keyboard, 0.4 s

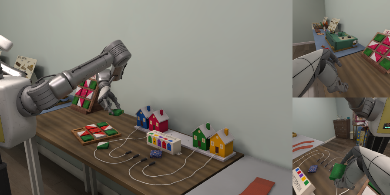R -187 561 1637, 56 78 -28, -48 3 -88, 33, tips 13 17 134, 16 84 135, 7 48 68, -11 47 60. L -705 604 1947, 54 79 30, 52 -3 -85, 38, tips 13 -14 134, 16 -88 135, 7 -47 80, -11 -43 71. Base. Camera 745, -1 29 96, 100 5 0

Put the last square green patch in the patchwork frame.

R> a77 f14 w50 e11 x15
